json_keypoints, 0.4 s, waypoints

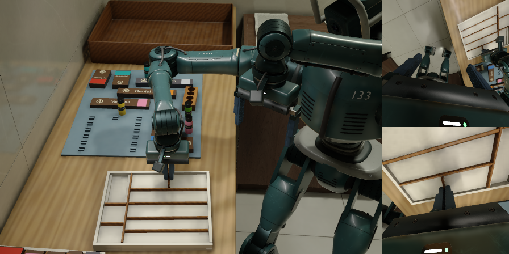R 408 -320 46, -9 -8 -99, 61 -80 1, 4. L 414 -44 348, 0 0 -100, 0 -100 0, 110. Base. Camera 1110 297 956, -62 -48 -62, -61 80 0
{"right": {"points": [418.5, -311.0, 164.9, 400.4, -310.8, 45.7, 414.8, -329.7, 45.8]}, "left": {"points": [414.5, -43.9, 467.8, 414.6, -109.0, 347.8, 414.3, 21.0, 347.7]}, "base": [0.0, 0.0, 0.000]}

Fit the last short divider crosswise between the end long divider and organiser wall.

{"right": {"points": [414.0, -315.9, 154.7, 401.7, -312.4, 35.0, 413.8, -328.3, 34.9]}, "left": {"points": [414.4, -44.0, 467.8, 414.6, -109.1, 347.8, 414.3, 20.9, 347.7]}, "base": [0.2, 0.1, 0.000]}
